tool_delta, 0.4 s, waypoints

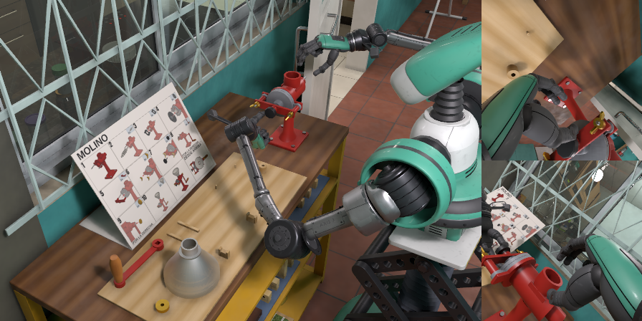R 212 740 1416, -60 80 -3, -80 -60 -5, 50, tips 15 15 124, 24 79 125, 6 80 125, -10 40 66, -21 39 59. L 66 874 1303, 50 0 87, 15 -99 -8, 45, tips 20 -19 124, 24 -79 126, 7 -79 125, -10 -40 66, -21 -39 60. Base. Camera 1024, 0 62 79, 100 0 0

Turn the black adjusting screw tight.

R500500500500500500501t500500500i500500500m500500500r500500500l500500500 L498525500500500500508t495507501m500500500r500500500l500500500 B500500500
